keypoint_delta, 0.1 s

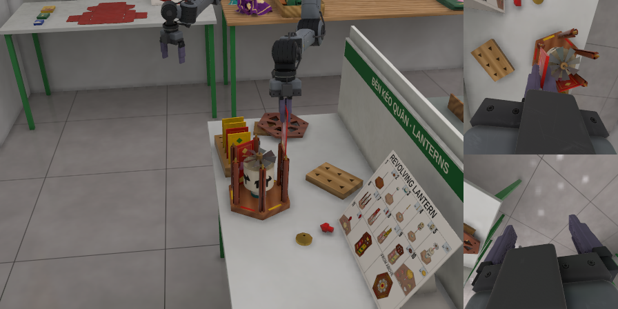R -272 812 2083, 0 100 0, -78 0 63, 94. L 158 756 1402, 2 96 -26, -100 0 -6, 8. Base. Camera 1080, -1 54 84, 100 2 0

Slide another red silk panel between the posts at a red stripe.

R500500500 L500505500505500500496500500
